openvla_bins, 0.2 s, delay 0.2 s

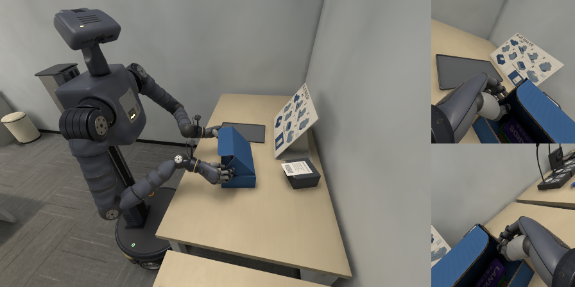R 65 112 828, 86 -1 52, 45 52 -73, 1, tips 15 38 124, 21 55 125, 4 53 125, -12 55 121, -27 50 109. L 72 -24 1006, 82 55 -17, -51 55 -66, 18, tips 14 -30 124, 22 -64 126, 3 -62 126, -12 -64 121, -28 -59 109. Base. Camera 721, -6 -78 -62

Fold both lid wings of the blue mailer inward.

128 128 128 128 127 128 0 128 128 128 128 128 128 128 128 128 128 128 128 128 128 128 128 128 128 128 128 128 215 128 134 128 128 123 128 128 119 128 128 123 128 128 120 126 128 128 128
